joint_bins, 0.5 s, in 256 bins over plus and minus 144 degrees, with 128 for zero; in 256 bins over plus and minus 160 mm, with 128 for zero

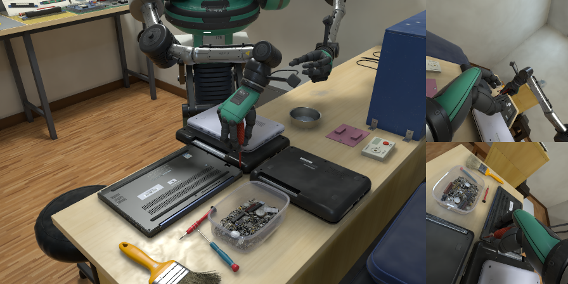R joints 70 -4 -62 61 18 -110 104, 580 3 97, -5 5 -100, 52 -85 -7, 9, tips 16 33 124, 24 58 125, 6 58 124, -10 43 56, -22 42 51. L joints -66 58 31 138 41 22 95, 363 211 207, 37 -93 -2, -93 -36 -3, 42, tips 15 -18 124, 23 -75 126, 6 -75 125, -10 -40 66, -21 -39 60. Torso joints 228. Base. Camera 1373 -137 584, -85 8 -51, 11 99 -2

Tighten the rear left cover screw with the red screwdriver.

129 141 122 146 136 143 104 2 128 128 128 128 128 128 128 128 128 128 128 128 128 128 128 128 128 128 128 128 128 128 112 128 128 128 128 128 128 128 128 128 128 128 128 128 128 128 127 128 128 128
